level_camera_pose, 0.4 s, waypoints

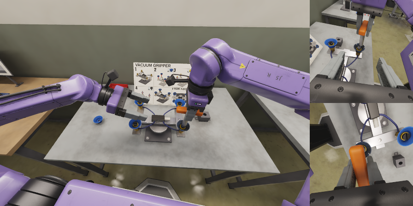R 130 324 238, -1 100 -2, 18 3 98, 28. L -38 299 246, 91 40 -5, -5 0 -100, 74. Base. Head 9 48. Camera 600, 0 74 67, 100 0 0
R532581309499600498518503598028 L490575312591540495495500400074 B500500500 E500500

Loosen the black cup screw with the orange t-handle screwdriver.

R533579309501600497491503600000 L491575312
